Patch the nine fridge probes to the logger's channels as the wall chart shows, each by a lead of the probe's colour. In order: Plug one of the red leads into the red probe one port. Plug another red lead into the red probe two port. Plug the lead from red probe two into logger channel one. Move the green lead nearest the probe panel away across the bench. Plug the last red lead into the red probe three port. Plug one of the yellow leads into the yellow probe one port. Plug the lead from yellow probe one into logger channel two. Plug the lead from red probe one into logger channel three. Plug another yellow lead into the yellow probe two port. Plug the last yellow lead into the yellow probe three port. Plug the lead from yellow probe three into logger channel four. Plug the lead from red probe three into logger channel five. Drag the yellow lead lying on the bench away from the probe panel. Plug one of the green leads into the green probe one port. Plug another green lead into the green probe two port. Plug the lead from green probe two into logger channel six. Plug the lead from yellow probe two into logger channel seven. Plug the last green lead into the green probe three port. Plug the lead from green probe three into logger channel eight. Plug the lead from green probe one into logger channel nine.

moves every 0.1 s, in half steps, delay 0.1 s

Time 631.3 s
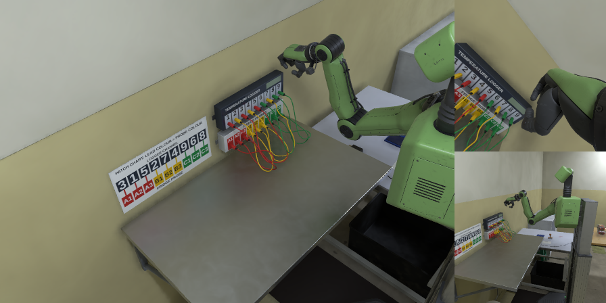C540 R543668556492591541432464564009t517530606i518564608m507544574r490541566e593698513

hold
hold
hold
hold
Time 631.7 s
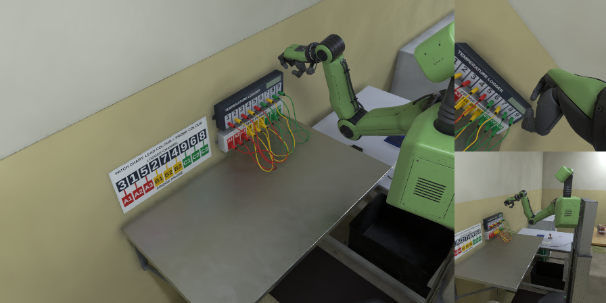C540 R543668556491591541432464564009t517530606i518564608m507544574r490541566e593698513

hold
hold
hold
hold
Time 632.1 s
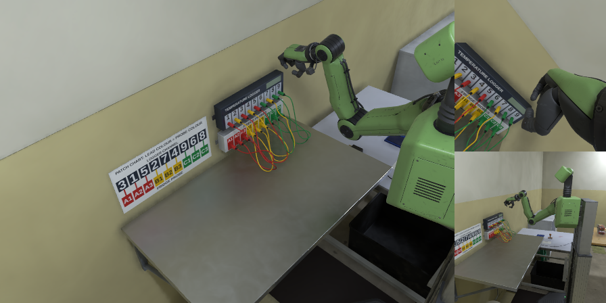C540 R543668556491591541432464564009t517530606i518564608m507544574r490541566e593698513

done
